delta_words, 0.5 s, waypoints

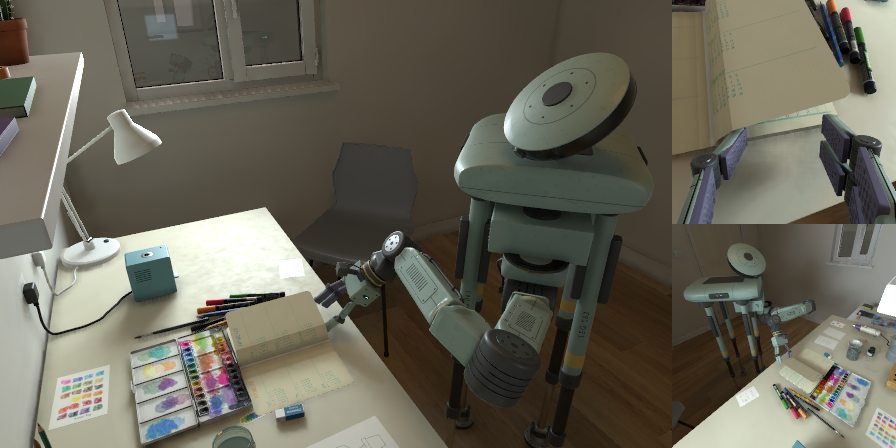R -46 717 941, -71 70 5, -14 -20 97, 69. Camera 1495, -1 45 89, 100 3 0

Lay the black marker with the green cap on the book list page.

R right 14 up 16 near 31 cw 2
